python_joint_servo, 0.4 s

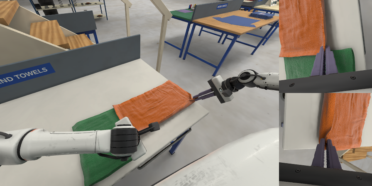R joints 64 96 -95 91 -56 35 -129, 418 -532 854, 48 25 -84, 84 13 52, 7. L joints 72 4 -100 112 -137 82 29, 354 -104 860, 38 -23 -90, -93 -14 -35, 3. Torso joints 392. Base. Head -24 46. Camera 144 -33 1363, 64 -29 -72, -41 -91 0
right.servo_j([1.124, 1.679, -1.655, 1.593, -0.985, 0.614, -2.251])
right.gripper.move(0.007)
left.servo_j([1.252, 0.070, -1.745, 1.958, -2.393, 1.433, 0.500])
left.gripper.move(0.003)
torso.move(0.392)
base.move(0.000, 0.000, 0.000)
head.move(-0.422, 0.798)

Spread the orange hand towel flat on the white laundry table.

right.servo_j([1.123, 1.680, -1.654, 1.594, -0.989, 0.613, -2.248])
left.servo_j([1.254, 0.073, -1.742, 1.961, -2.389, 1.433, 0.498])
left.gripper.move(0.000)
